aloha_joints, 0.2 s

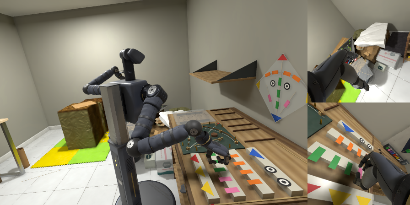R joints -50 8 88 123 57 -75 -6, 46 -617 926, -3 -4 -100, 64 -77 1, 7, tips 18 31 106, 18 63 108, 6 44 74, -10 40 66, -22 39 60. L joints 88 117 -57 124 94 -81 25, 319 500 1174, 0 -1 -100, -97 -26 0, 96, tips 15 12 123, 21 -106 124, 4 -106 125, -13 -107 122, -28 -104 102. Torso joints 716. Base. Camera -547 -888 1427, 64 72 -27, 72 -68 -11
[1.532, 2.034, -0.988, 2.163, 1.637, -1.421, 0.433, 1.00, 0.015, 0.012, 0.123, 0.021, -0.106, 0.124, 0.004, -0.106, 0.125, -0.013, -0.107, 0.122, -0.028, -0.104, 0.102, -0.874, 0.142, 1.528, 2.146, 1.002, -1.317, -0.098, 0.08, 0.018, 0.031, 0.106, 0.018, 0.063, 0.108, 0.006, 0.044, 0.074, -0.010, 0.040, 0.066, -0.022, 0.039, 0.060, 0.716, 0.000, 0.000, 0.000]

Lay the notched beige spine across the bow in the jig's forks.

[1.531, 2.032, -0.987, 2.164, 1.636, -1.423, 0.436, 1.00, 0.015, 0.012, 0.123, 0.021, -0.106, 0.124, 0.004, -0.106, 0.125, -0.013, -0.107, 0.122, -0.028, -0.104, 0.102, -0.841, 0.196, 1.496, 2.129, 0.851, -1.341, 0.047, 0.07, 0.018, 0.031, 0.106, 0.018, 0.063, 0.107, 0.006, 0.044, 0.074, -0.010, 0.040, 0.066, -0.021, 0.039, 0.060, 0.716, 0.000, 0.000, -0.001]
